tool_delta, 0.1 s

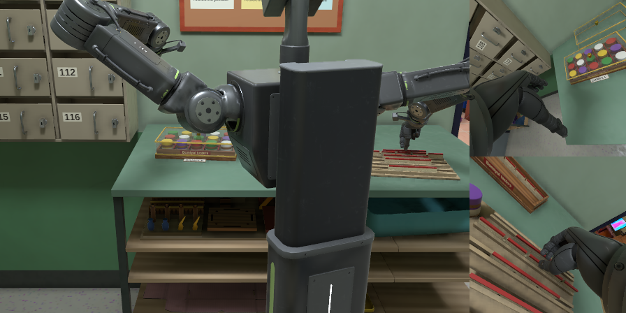R 577 526 1579, 1 100 5, 12 -5 99, 8, tips 13 29 104, 20 50 105, 5 50 105, -8 34 55, -18 33 50. L -233 303 1409, 0 100 0, 36 0 -93, 81, tips 13 10 103, 18 -89 104, 3 -90 105, -11 -90 102, -24 -88 86. Base. Camera 581, 0 34 94, 100 -1 0

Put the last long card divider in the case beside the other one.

R501497516487500499501t500500500i500500500m500500500r500500500l500500500 L500501500 B500500500
